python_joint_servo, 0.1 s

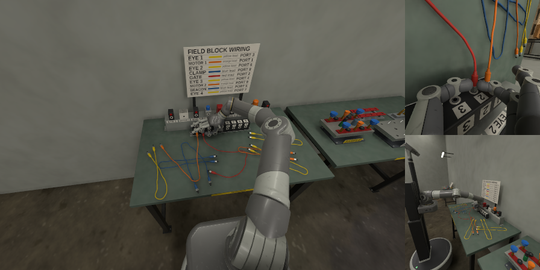R joints 36 79 56 59 -42 78 -115, 749 34 36, -3 62 -78, 0 78 62, 6, tips 0 -11 159, 30 94 176, 0 18 159, -30 95 177. Torso joints 797. Base. Head -8 47. Camera 16 145 816, 68 -9 -73, -14 -99 0
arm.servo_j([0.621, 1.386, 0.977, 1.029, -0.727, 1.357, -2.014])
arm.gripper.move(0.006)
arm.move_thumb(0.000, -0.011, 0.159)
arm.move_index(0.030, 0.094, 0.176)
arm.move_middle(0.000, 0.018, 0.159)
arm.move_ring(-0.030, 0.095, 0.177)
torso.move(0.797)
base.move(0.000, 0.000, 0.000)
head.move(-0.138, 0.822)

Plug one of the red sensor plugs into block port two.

arm.servo_j([0.589, 1.403, 0.972, 0.964, -0.732, 1.386, -2.033])
arm.gripper.move(0.000)
arm.move_thumb(0.000, 0.003, 0.148)
arm.move_index(0.030, 0.094, 0.177)
arm.move_middle(0.000, -0.003, 0.147)
